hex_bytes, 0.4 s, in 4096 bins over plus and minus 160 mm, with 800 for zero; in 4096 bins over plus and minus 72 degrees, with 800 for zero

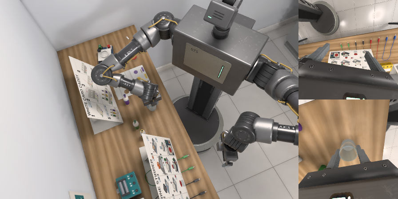R -59 1290 558, 0 100 0, 93 0 38, 49. L 264 1011 206, 0 100 0, -2 0 -100, 110. Base. Camera 1338, -5 91 42, 100 6 0

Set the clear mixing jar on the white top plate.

9BB70F68C7EE80C806A0B800800800800800800000800800800
